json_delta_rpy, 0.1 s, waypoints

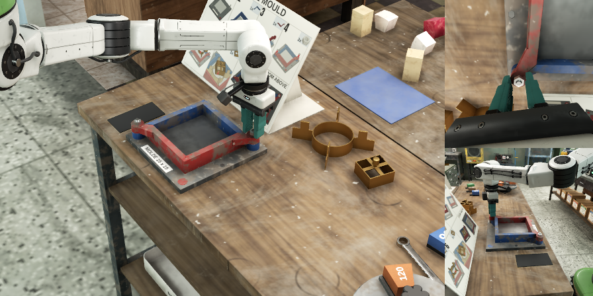R 901 -57 72, 0 0 -100, -20 98 0, 26. Base. Camera 30 -1167 1164, 44 63 -63, 81 -58 -1

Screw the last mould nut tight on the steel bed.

{"arm": {"position": {"x": 0.6, "y": -0.1, "z": 0.0}, "rotation": {"roll": 0.0, "pitch": 0.0, "yaw": 39.6}}}
